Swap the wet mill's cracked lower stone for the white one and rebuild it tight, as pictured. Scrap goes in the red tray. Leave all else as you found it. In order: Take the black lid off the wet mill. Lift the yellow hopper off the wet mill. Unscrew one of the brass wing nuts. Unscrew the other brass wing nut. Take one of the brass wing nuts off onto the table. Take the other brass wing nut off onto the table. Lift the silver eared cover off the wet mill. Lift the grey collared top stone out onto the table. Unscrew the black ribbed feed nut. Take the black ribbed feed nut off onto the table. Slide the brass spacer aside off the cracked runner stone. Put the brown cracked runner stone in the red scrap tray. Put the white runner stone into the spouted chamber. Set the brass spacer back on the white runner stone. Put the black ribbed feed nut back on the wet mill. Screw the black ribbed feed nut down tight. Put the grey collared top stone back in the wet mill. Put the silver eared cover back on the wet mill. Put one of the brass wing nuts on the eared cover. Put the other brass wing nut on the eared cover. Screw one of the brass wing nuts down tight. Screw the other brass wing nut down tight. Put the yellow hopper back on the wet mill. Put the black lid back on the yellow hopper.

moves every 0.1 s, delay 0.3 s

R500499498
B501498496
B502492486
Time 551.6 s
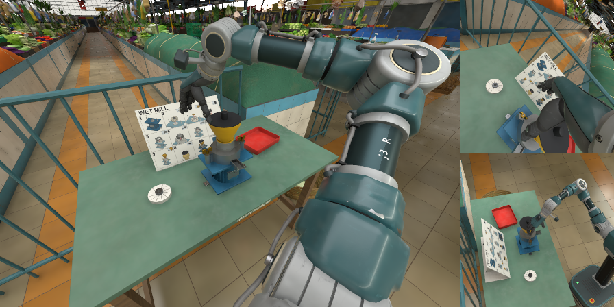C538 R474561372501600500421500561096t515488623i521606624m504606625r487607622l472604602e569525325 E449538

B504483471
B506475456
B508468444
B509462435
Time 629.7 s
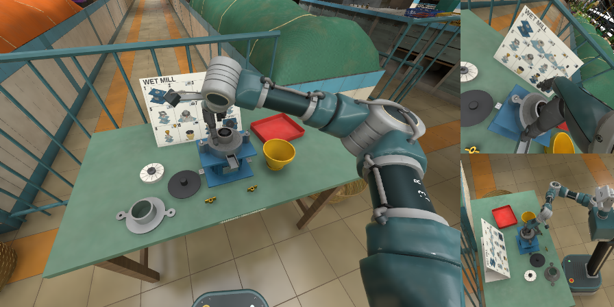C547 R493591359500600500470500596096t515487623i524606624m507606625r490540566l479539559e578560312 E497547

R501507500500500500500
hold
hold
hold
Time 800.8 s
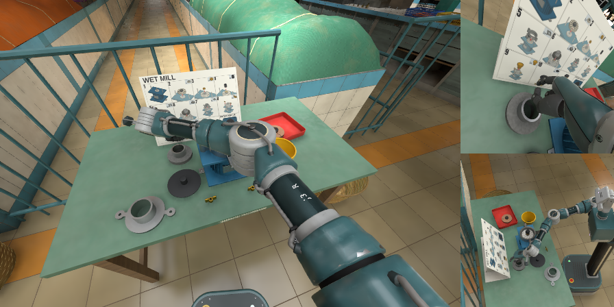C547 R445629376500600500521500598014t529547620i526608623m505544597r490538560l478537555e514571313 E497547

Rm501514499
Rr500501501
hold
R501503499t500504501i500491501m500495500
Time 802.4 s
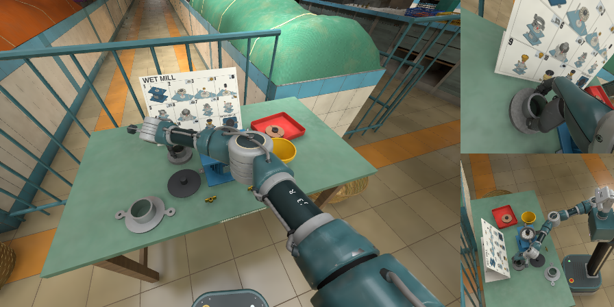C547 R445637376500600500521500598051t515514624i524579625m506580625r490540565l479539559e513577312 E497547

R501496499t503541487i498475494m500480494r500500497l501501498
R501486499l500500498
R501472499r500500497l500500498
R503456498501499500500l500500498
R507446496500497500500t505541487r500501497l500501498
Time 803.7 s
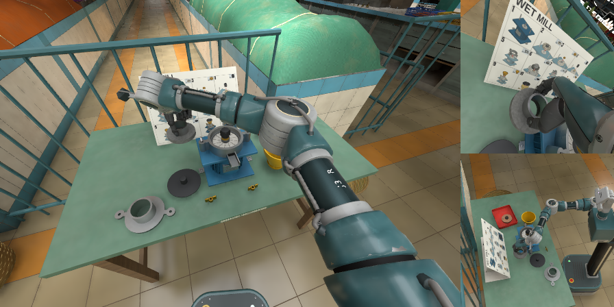C547 R460597372500600501504499600049t514515624i525578625m507580625r490542557l478541551e538557319 E497547

R549475486500486500500e557492491
R549482486500486500500e557498487
R547489486499486500500
R540498488499488500500
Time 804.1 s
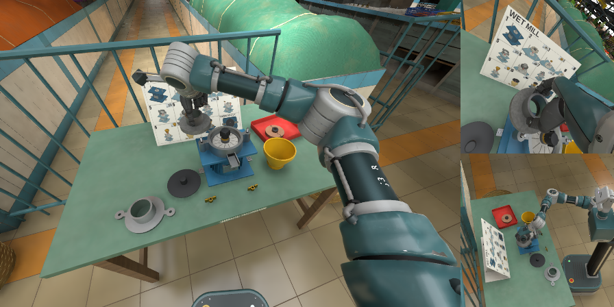C547 R478585367500600500486500599049t515514625i525578625m507579625r490542556l478541551e560553318 E497547

R528508491500492500500
R517517494
R506524497499499499500
R501525498
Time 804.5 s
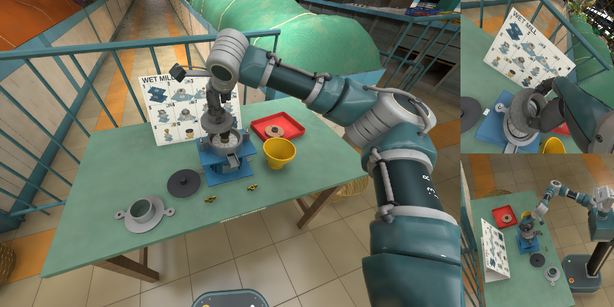C547 R494583363500600500471500596049t515514625i525578625m507579625r490542556l478541551e579555312 E497547

R499519499
R500511498
hold
hold
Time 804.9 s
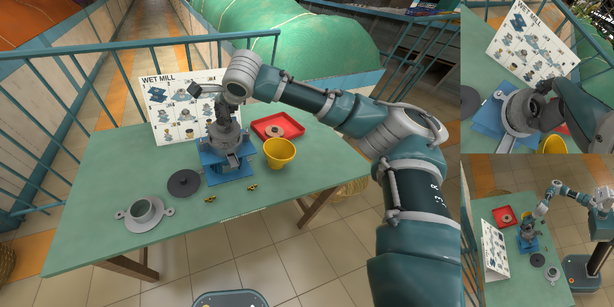C547 R497593362500600499469501595049t515514625i525578625m507579625r490542556l478541551e581561311 E497547

R498498499
hold
hold
hold
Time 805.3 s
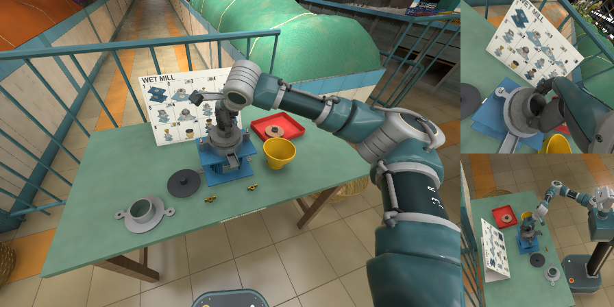C547 R497595362500600500469501595049t515514625i525578625m507579625r490542556l478541551e582561311 E497547

hold
hold
hold
R498498499
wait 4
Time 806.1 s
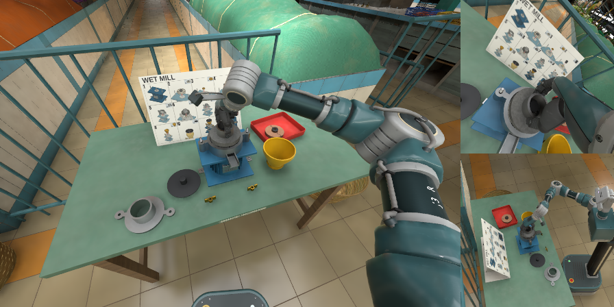C547 R497595362500600499469501595049t515514625i525578625m507579625r490542556l478541551e581561311 E497547

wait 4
R500498499500500502500
R501498500498500506500
R502499501497500508500
R501501500e507504496
R500502499e504499498
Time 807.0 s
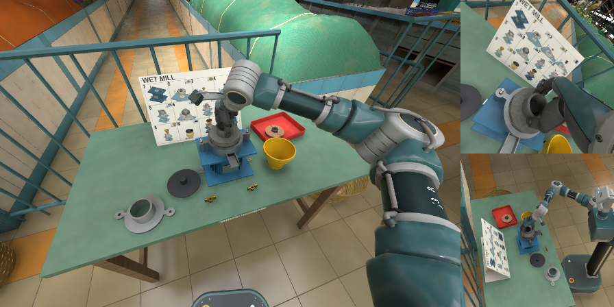C547 R497595362495600498469501595049t515514625i525578625m507579625r490542556l478541551e583562310 E497547

R500501499t506542486i496475494m499481495r500501500
R502500500
R502500500
R499503498500500499500
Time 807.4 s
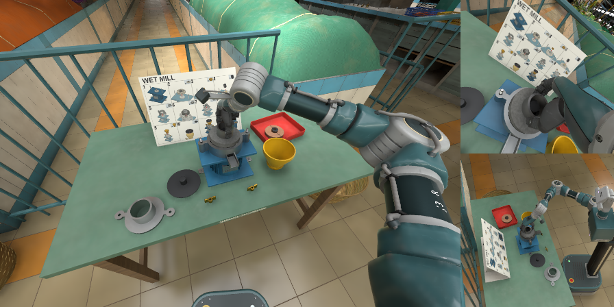C547 R497596362492600497469501595049t515514625i525578625m506579625r490542556l478541551e584562309 E497547

R497504498501500498500
R496504498501500496500t502541486
R496503498502500495500
R496502498502500495500
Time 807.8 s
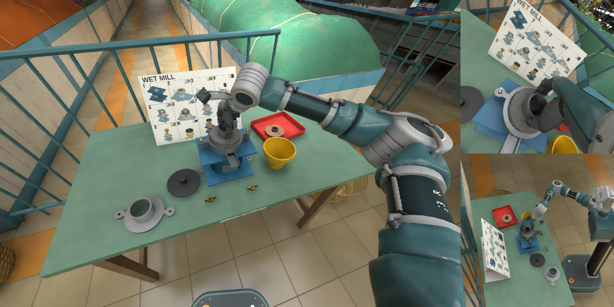C547 R498597362493600497469501595049t517514625i524578625m506579625r490543556l478541551e584563309 E497547

R497502498
R499502498
R499502499
R499501499
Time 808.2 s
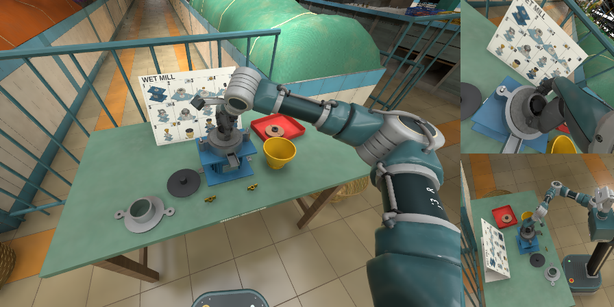C547 R497599362499600499469501595049t516514624i524578625m506579625r490543556l478541551e582562310 E497547

Rt502541487
hold
hold
hold
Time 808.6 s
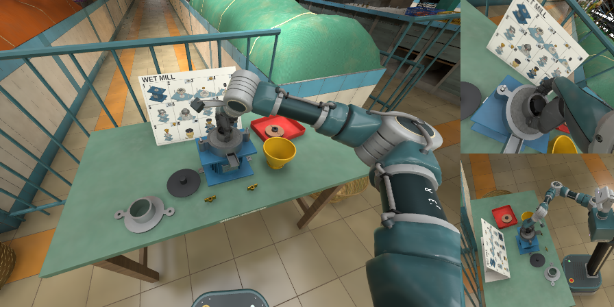C547 R497600362499600499469501595049t516514624i524578625m506579625r490543556l478541551e582563310 E497547

Rt502537490i498478495m500483496
Rt500518498i499490499m500492499
R499498498t500499500i500501500m500500501
Rm500501500
R499497499t500499500i500502500m500502500
R499495499t500499500i500502500m500502499
R499487499t500497500i500504500m500503500
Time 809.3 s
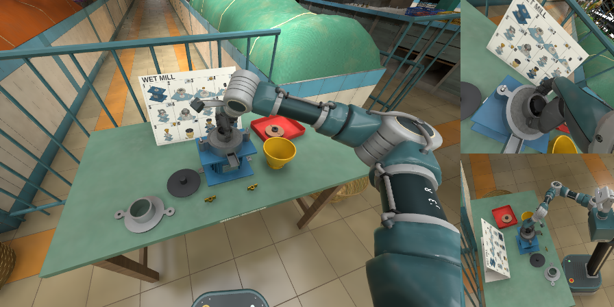C547 R497600362499600499469501595053t515512625i524579625m506581626r490543556l478541551e582563310 E497547

R498480498t500491499i500509500m500509500r500498503l500500503
R491477492500501499500t500488499i500513500m500514500r500499503l500499503
R481480484500502499500t500486500i500514500m500517500r500498507l501498506
R468489475500504500500t500486500i500513500m500517500r500500504l500499504
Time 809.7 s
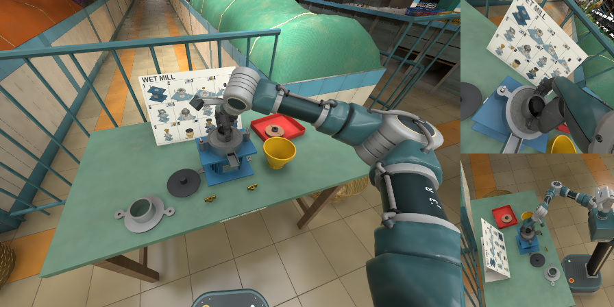C547 R497596362499600499469501595058t515510625i524582626m506583625r490543556l478541551e581561311 E497547

R459500468500505500500t500488499i500509500r500500504l500500503
R455510464500505499500i500507499r500500502l500500502e465497513
R456514464500505499500i500504499r500500502
R457518465500505500500
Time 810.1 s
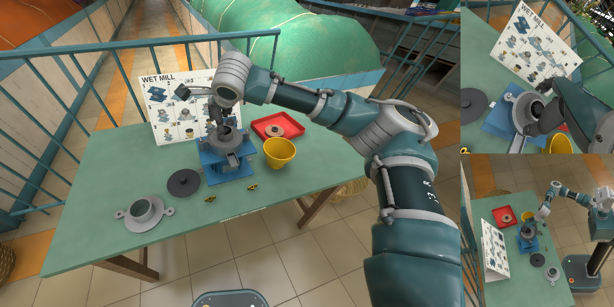C547 R488590355499600499473501596095t515492624i524601626m506603626r490541562l478540557e572558315 E497547

R457520465500505500500r500499501l500500501
R458522466500504500500r500499501
R458523466500504500500
R459525467500504500500r500500501
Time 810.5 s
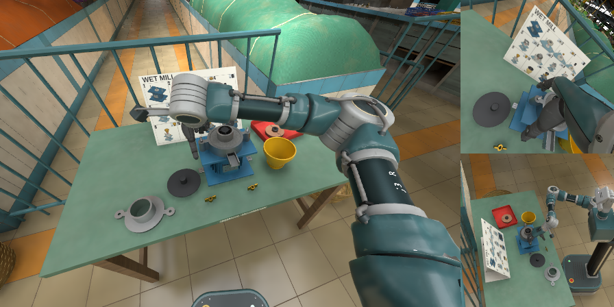C547 R470597341500600499480501598096t515488623i524605625m506607626r490541565l478540558e555559319 E497547

R459525467500504500500l501499501e452510498
R460527467501504500500
R461528468501504500500
R463530469500504500500
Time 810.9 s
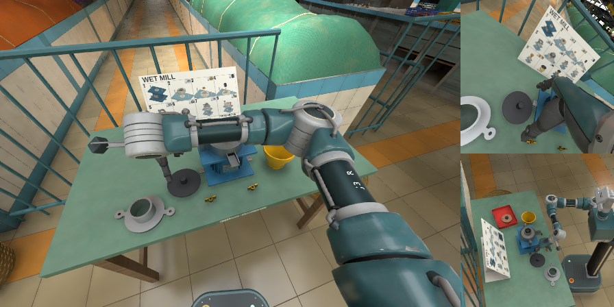C547 R454606327500600499486501599096t515488623i524605625m506607626r490540566l478540559e536564319 E497547

R466528472500504500500
R472526477500503500500
R480523483500502500500
R488517489
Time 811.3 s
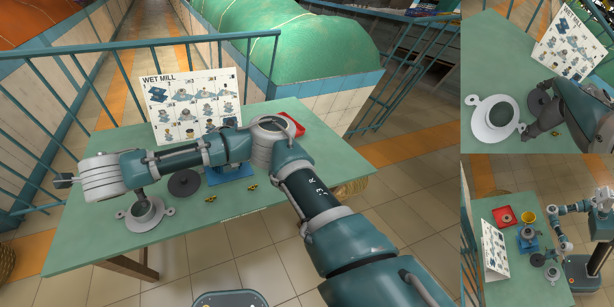C547 R438619315500600500492500600096t515488623i524605625m506607626r490541566l479539560e517572315 E497547

R494512493
R498506497e498509497
Re501506499
hold
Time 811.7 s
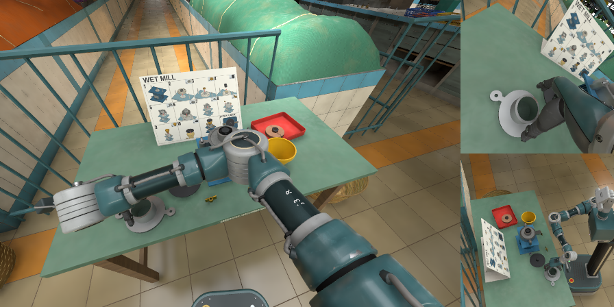C547 R431627309500600500495500600096t515488623i524605625m506607626r490540566l479539560e510576311 E497547

hold
hold
hold
R501500499
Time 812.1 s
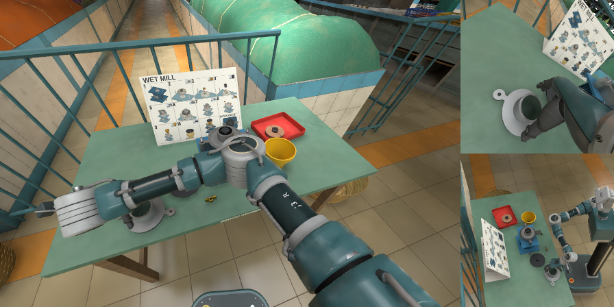C547 R431629308500600500495500600096t515488623i524605625m506607626r490540566l479539560e510578311 E497547

hold
hold
R501500499
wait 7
R499505500t500505502i500495501m501495500
R499511500t500510502i500489501m501489500e501513497
R499516499t500511501i500489500m500489500e501522494
R500517499t500512500m500489500e502525493
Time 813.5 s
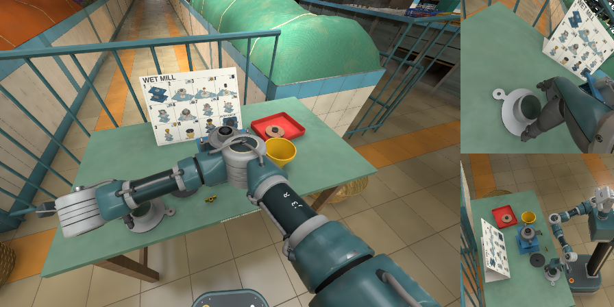C547 R431629308500600500495500600096t515488623i524603625m506606626r490541566l479539560e510578311 E497547

R500514499t500510500i500493499m500489500e502521494
R500510499t500511500i500489500m500488500e502516495
Rt500507500i500494500m500493500
Rt500506500i500499500m500499499r500500499l500500499
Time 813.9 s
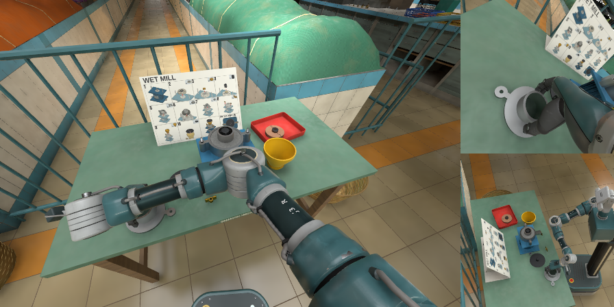C547 R430636308500600500495500600073t515503624i524591625m506591626r490540566l479539560e511587308 E497547

Rt500517499i499495500m500495499r500500497l500500498
Rt501528497i499489500m500489498l501500497
Rt501528497i499487500m500487499r500500497
Rt502530496i499483499m500483498r500500497l501501497
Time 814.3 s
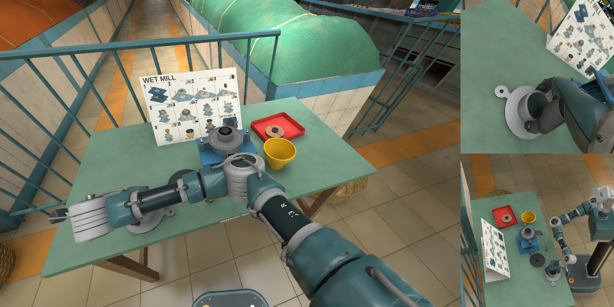C547 R430637308500600500495500600065t515508624i524588625m506589625r490540564l479539558e511589308 E497547

hold
Rr500500497l500500498
Rt501530495r500500497l500500498
hold
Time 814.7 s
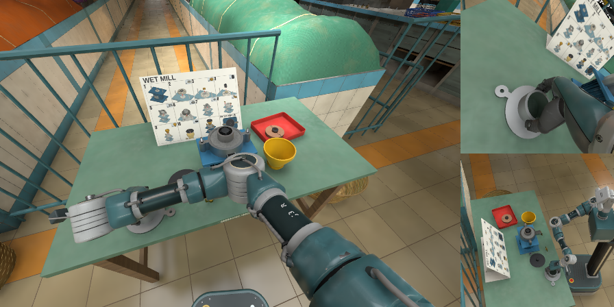C547 R430637308500600500495500600064t516508625i524587625m506588625r491540561l479540555e511589308 E497547

R500499500r500501497l500501498
R500491500
R501479500
R503463502r499501499l500501499e501482507
R508451505501499500500e506463514
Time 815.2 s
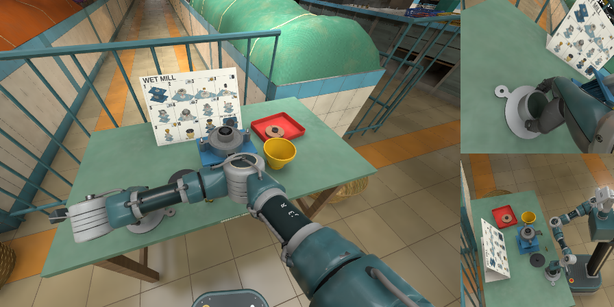C547 R430636308500600499495501600064t515508625i524587625m506588625r491541558l479540553e511589308 E497547

R515449512500498500500e514446519
R522452518500497500500t502530495r500501499l500501499e525437520
R528458523500497500500e534439517
R532461525500497500500
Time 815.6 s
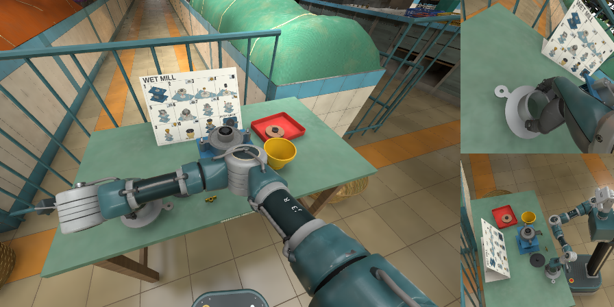C547 R432622310500600500494500600064t515508625i524587625m507588626r490542557l478541552e513575313 E497547

R535465527500496500500e543473509
R536468528500496500500e544481506
R537471530500496499500e547484504
R537473531500496499500e545488501
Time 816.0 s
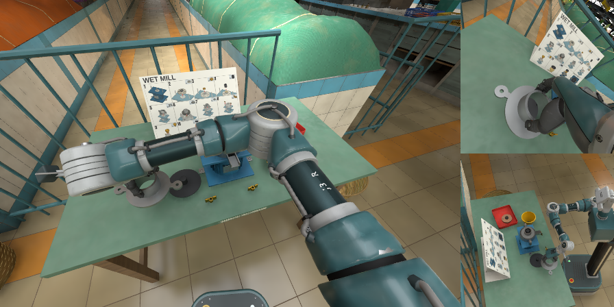C547 R444605320500600500489500599064t515508625i524587625m507588626r490542556l478542551e529557318 E497547

R538475532500496500500e546491499
R538477531500496500500e545495497
R539479532500496500500e545494494
R539481532500496500500e541500493
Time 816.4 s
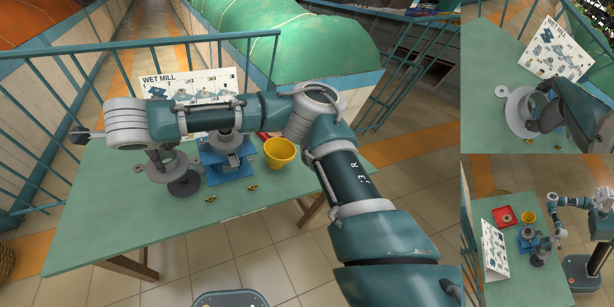C547 R459593332500600500483500599064t515508625i524587625m507588626r490543556l478542551e547551319 E497547

R540482533501496500500e538505492
R539485533501496500500e535504491
R538489532500497500500
R536490530500497500500
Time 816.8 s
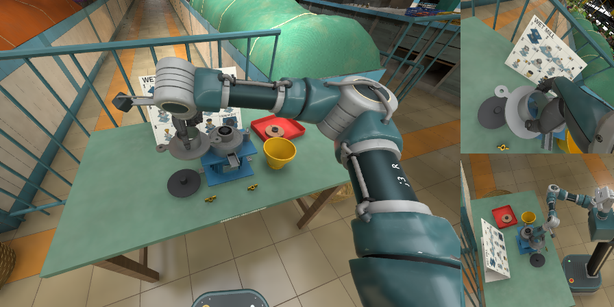C547 R475585346500600499477500597064t515508625i524587625m507588626r490543556l478542551e564551317 E497547

R531495525501497500500
R525499520
R515504512500499499500
R507505506
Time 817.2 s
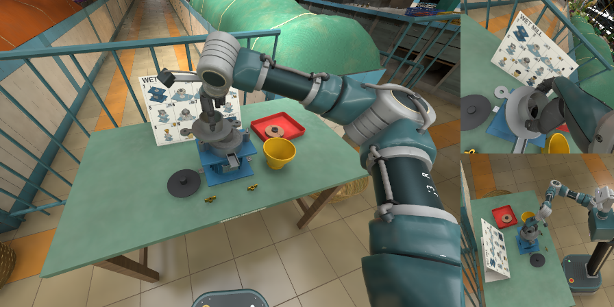C547 R490581359500600499473500596063t516509625i525586625m506588626r490543556l478542551e576552313 E497547

R502504501
R500500500501500500500
hold
hold
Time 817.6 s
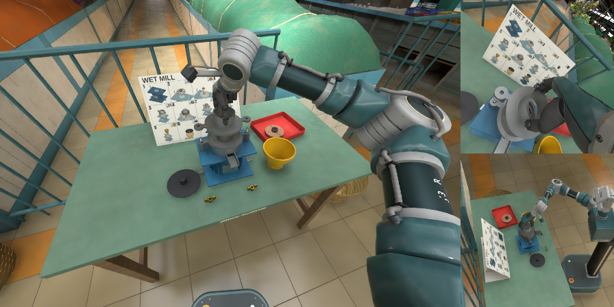C547 R496583364500600499471501596063t516509625i525585625m506588626r490543556l478542551e579554312 E497547

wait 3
R498499498
R497498498
hold
R499498499
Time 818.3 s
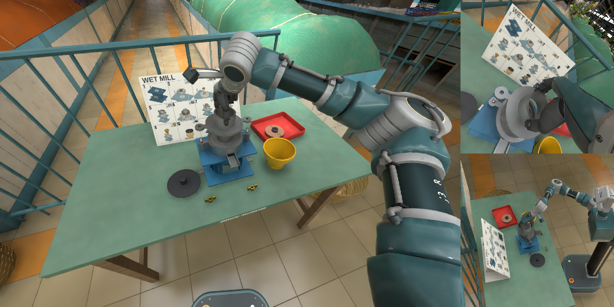C547 R496584365500600500471500596063t516509625i525585625m506588626r490543556l478542551e579554312 E497547

hold
hold
hold
hold
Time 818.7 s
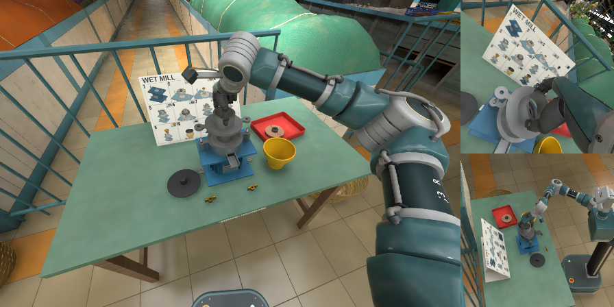C547 R496584365500600500471500596063t516509625i525585625m506588626r490543556l478542551e578554312 E497547

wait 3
R499500497500500499500
R499501496500501498500
R498502495501501498500
R498502495501501498500
R499503495500501497500
R499503495500502497500
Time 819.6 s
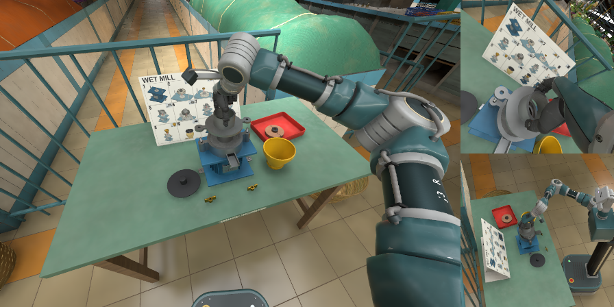C547 R496584364502600500472500596063t516509625i525585625m506588626r490543556l478542551e578554312 E497547

R498502495501502498500
R498502495501501498500
R499503497
R499504498
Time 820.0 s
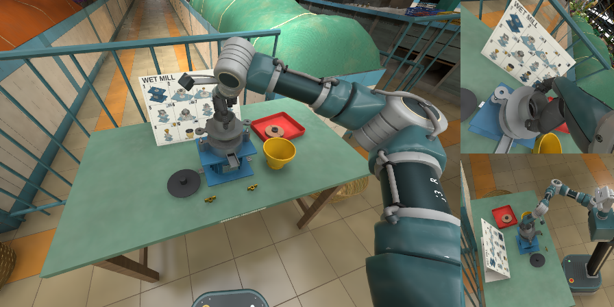C547 R496586362505600501474500597063t516509625i525585625m506588626r490543556l478542551e577554312 E497547

R499505499
R499504499
R499504499
R499504498
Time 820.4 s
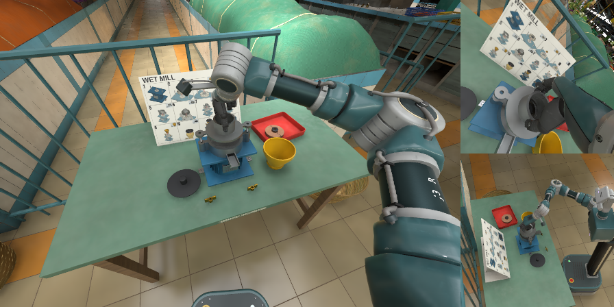C547 R496588362506600501474500597063t516509625i525585625m506588626r490543556l478542551e577555313 E497547

R499504498
R499504499
R499504499
R499504499
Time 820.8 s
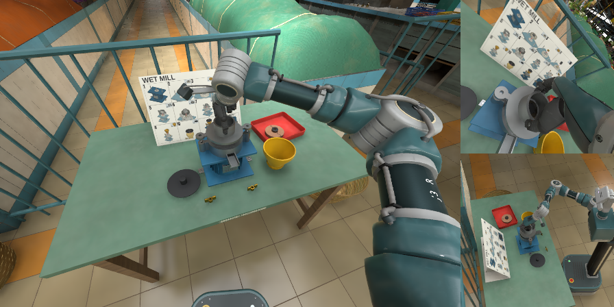C547 R496591362506600501474500597063t516509625i525585625m506588626r490543556l478542551e577556312 E497547

R499504499
R499504499
R499503499
R499502499
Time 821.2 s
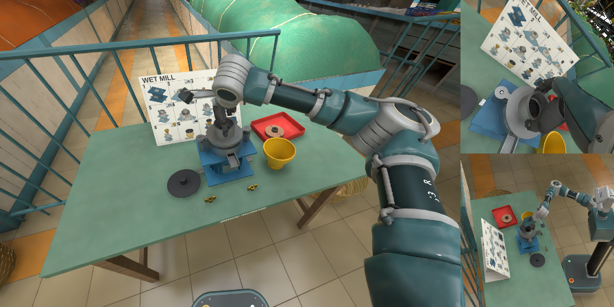C547 R496593362506600501474500597063t516509625i525585625m506588626r490543556l478542551e577558312 E497547

R498501498
hold
R499500498t501530495i497485499m501484497
R500500498
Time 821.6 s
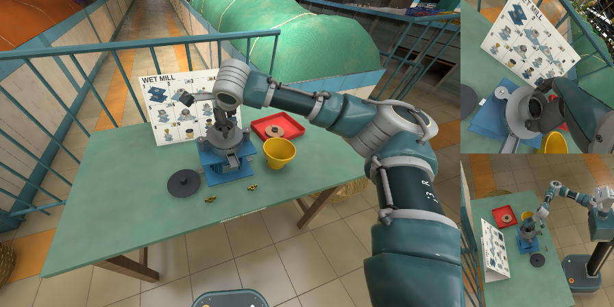C547 R496595362506600501474500597063t516509625i525585625m506588626r490543556l478542551e578558312 E497547

R501500499e502498499
Re502497499
R499499500
R498499500
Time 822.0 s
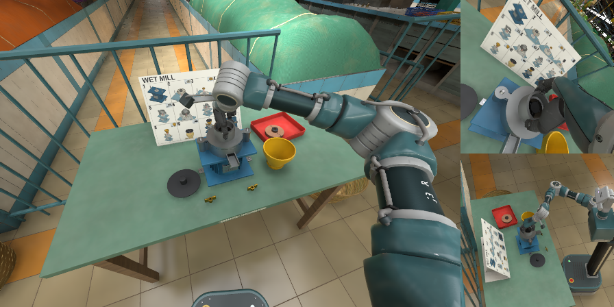C547 R496595361506600501474500597063t516509625i524586625m507588626r490543556l478542551e578558312 E497547

R498500499
R499500498
hold
hold
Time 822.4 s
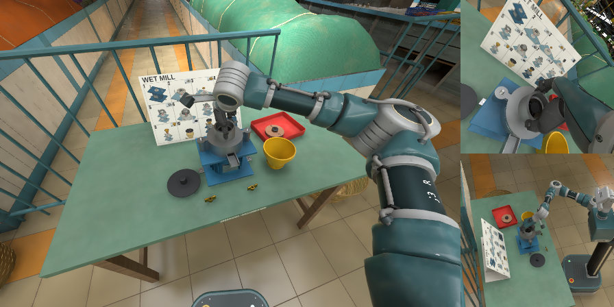C547 R496595362506600501474500597063t516509625i524585625m507588625r490543556l478542551e578558312 E497547

Rt500517499i499492500m500491499
Rt500502500i500499500m500499500
R499499498t500499500i500501500m500501500
R499498498t500499500i500502500m500501500
Rt500498500i500502500m500502500
R499496499t500498500i500502500m500502500
R499492499t500491500i500507500m500508500r500498502l500499501
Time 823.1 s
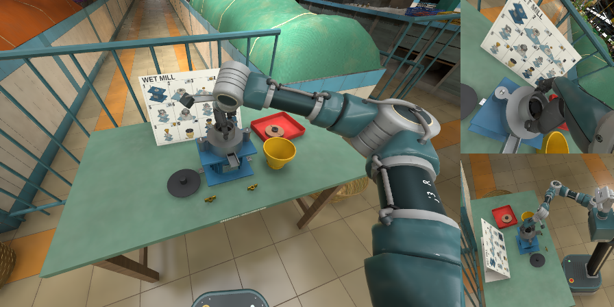C547 R496595362506600501474500597067t516507625i524588625m506590626r490543556l478542551e578558312 E497547

R499488499t500487500i500512500m500512500r500498506l501498505
R499485499m500509500r500500505l500498504
R499485499m500503500r500499504l501498506
R499487499r500500502
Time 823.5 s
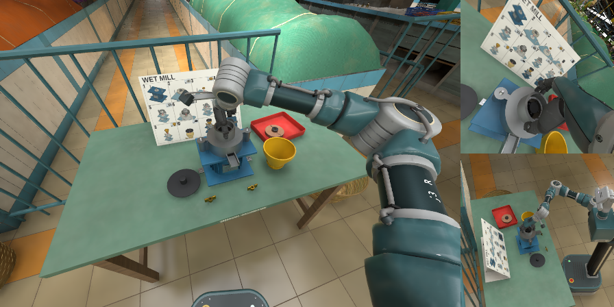C547 R496592362506600501474500597083t516498625i524595626m506598626r490541558l478541552e578556313 E497547

R499491499t499500500r500500502l501499504
Rr500500502l500500502
Rr500500502
Rr500500502
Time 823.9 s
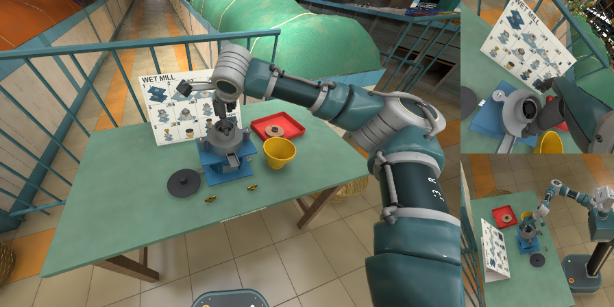C547 R496587362506600501474500597093t515493625i524601625m506601626r490541563l479539559e577554313 E497547

Rr500500502
R500499498t500501500i500497500m500498500
R505495493t500507500i500492500m500493500
R512492486500499501500t500511500i500489500m500489500
R522490475500499502500t500510500i500489500m500489500
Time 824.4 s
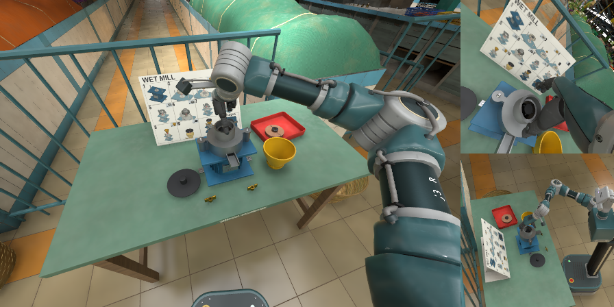C547 R496587361506600501474500597091t515494625i524599626m506600626r490540566l479539559e577554313 E497547

R530492466499498502500t500509500i500489500m500489500e537499479
R533500462499498502500t500510500i500489500m500488500e541502474
R532511462499498502500t500510500i500489500m500488500
R529526466499498502500t500509500i500488500m500487500
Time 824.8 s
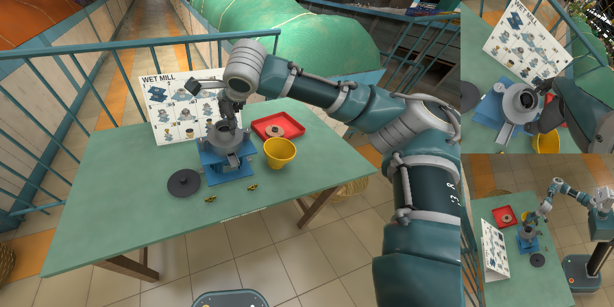C547 R506584351504600501472500596064t515506625i524585626m506586626r490540566l479539559e587554307 E497547

R524536472t500509500i500495500m500494500
R518545478499499501500t500501500m500499500
R513549483499499501500t501509498i499494499m500494498r500500499l500500499
R509551488t500501500i500498500m500498500r500500501l501500500
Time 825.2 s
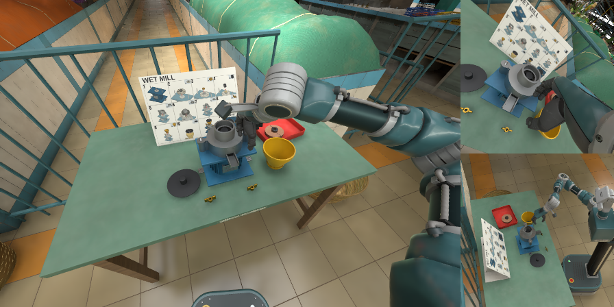C547 R516593340501600501470499595042t515516625i524573626m506573626r490540566l479539559e602559296 E497547

R506551491t500502500i500499500m500499500e510519486
R503550494t501514498i499494499m500494499r500500499l500500499e506518490
R501547496t500502500i500501500m500501500r499500500l500500501e503518493
R500540497i500501500m500501500
